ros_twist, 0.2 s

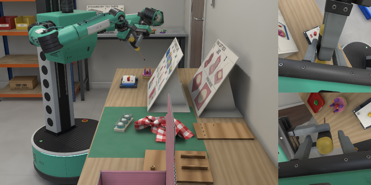R 545 33 228, 0 66 -76, 1 -76 -66, 60. L 544 41 216, -1 -70 -71, -100 0 1, 32. Base. Camera 1679 -1422 582, -57 75 -34, 80 60 -1

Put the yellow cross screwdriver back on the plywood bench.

right_twist: {linear: {x: -0.001, y: -0.118, z: 0.131}, angular: {x: 0.00, y: 0.00, z: 0.00}}
right_gripper: {position: 0.060}
left_twist: {linear: {x: 0.010, y: 0.013, z: -0.002}, angular: {x: 0.01, y: 0.03, z: 0.15}}
left_gripper: {position: 0.000}
cmd_vel: {linear: {x: 0.000, y: 0.000}, angular: {z: 0.00}}
